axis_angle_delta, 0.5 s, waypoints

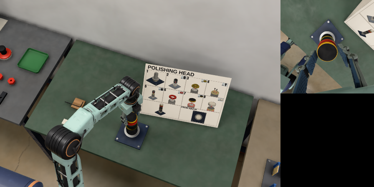R 464 -120 215, 0 0 -100, 82 -58 0, 63. Base. Camera -153 -289 1614, 47 10 -88, 20 -98 0

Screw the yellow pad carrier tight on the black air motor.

position: 0.1 0.0 0.1; rotation: 0.01 0.01 1.00 63.6
